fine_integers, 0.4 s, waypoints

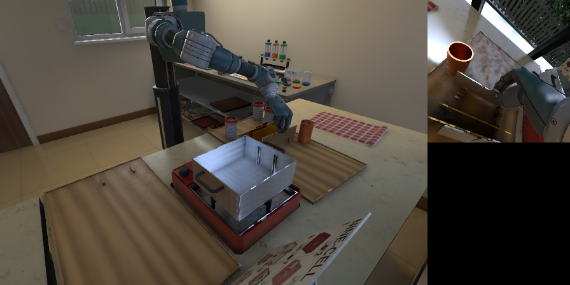R 607 -75 847, -2 0 -100, 92 -40 -2, 0, tips 15 43 123, 23 53 125, 6 53 125, -9 40 59, -21 39 54. Base. Camera 831 -929 1277, -47 72 -50, 84 54 -2
60740,-7519,84711,-26185,-17107,218,0,1491,4296,12320,2336,5288,12464,602,5312,12463,-947,3982,5898,-2099,3920,5367,0,0,0

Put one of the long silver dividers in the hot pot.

60870,-7500,89622,-26190,-17084,229,0,2384,8891,8870,1711,2700,10960,413,2849,10754,-1045,4158,5644,-2097,4020,5228,-4,0,0
